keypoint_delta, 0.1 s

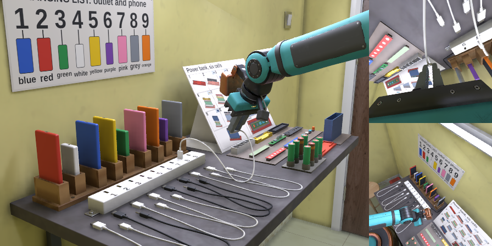R 142 277 1093, -28 82 49, -87 0 -49, 11. Base. Camera 384, 0 23 97, 100 1 0

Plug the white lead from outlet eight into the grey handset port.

R506481512463500480487500483 B500500500
